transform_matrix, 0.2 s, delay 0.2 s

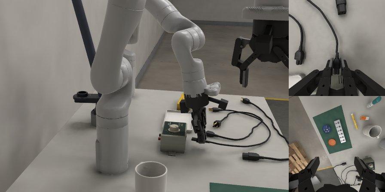R 400 -583 342, 5 2 -100, -89 45 -4, 85. L 337 -205 53, 19 -6 -98, -30 -95 0, 18. Camera 147 -1324 561, 0 95 -32, 100 1 2
right matrix: -0.450 -0.892 0.053 0.400 -0.892 0.451 0.018 -0.583 -0.040 -0.039 -0.998 0.342; gripper: 0.085
left matrix: 0.935 -0.298 0.194 0.337 -0.292 -0.955 -0.058 -0.205 0.203 -0.002 -0.979 0.053; gripper: 0.018

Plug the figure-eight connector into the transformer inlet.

right matrix: -0.450 -0.892 0.053 0.400 -0.892 0.451 0.018 -0.582 -0.040 -0.039 -0.998 0.342
left matrix: 0.968 -0.155 0.197 0.341 -0.152 -0.988 -0.032 -0.164 0.199 0.001 -0.980 0.052; gripper: 0.000
